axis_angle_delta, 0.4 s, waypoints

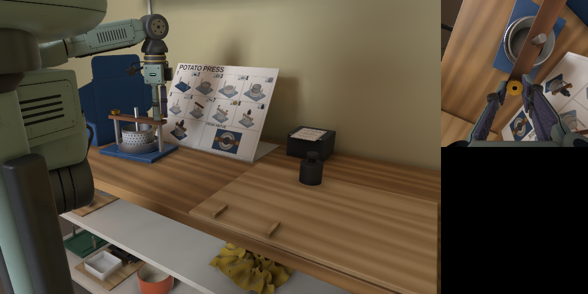R 708 142 138, 0 0 -100, 91 41 0, 28. Base. Camera -60 -438 356, 85 41 -33, 43 -90 0

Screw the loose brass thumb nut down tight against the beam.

position: 0.1 0.0 0.0; gripper: 1.7
base: 0.0 0.0 0.0
